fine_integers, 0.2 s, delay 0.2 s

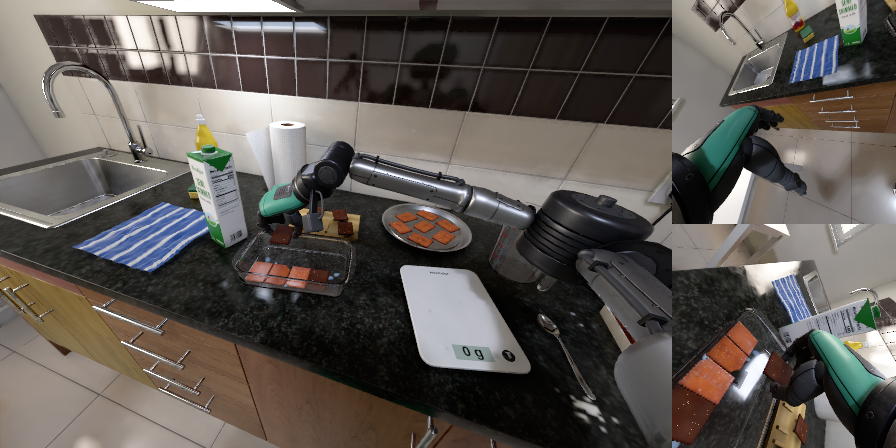R 593 -66 986, 34 -10 -94, 40 92 5, 23, tips 15 20 124, 15 73 125, 7 44 67, -10 41 59, -22 41 54. L 351 426 1137, 0 0 -100, -100 0 0, 96, tips 15 12 123, 21 -106 124, 4 -106 125, -13 -107 122, -28 -104 102. Base. Head -19 25. Camera 153 -29 1295, 78 -29 -55, -32 -95 5
59344,-6646,98583,5795,27193,-337,2349,1536,1989,12396,1517,7313,12523,659,4362,6683,-986,4142,5941,-2162,4079,5368,35055,42624,113725,22202,-22221,1,9600,1503,1199,12308,2111,-10566,12424,402,-10620,12530,-1256,-10691,12154,-2815,-10437,10222,0,0,0,-3243,4412

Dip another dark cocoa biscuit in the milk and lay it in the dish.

59467,-6859,96948,5756,26700,-361,898,1505,2529,12337,1581,6794,12442,658,4363,6674,-1001,4094,6006,-2096,3999,5439,35050,42621,113728,22204,-22223,2,9600,1503,1199,12308,2112,-10566,12424,402,-10620,12530,-1256,-10691,12154,-2815,-10437,10222,4,2,2,-3236,4413
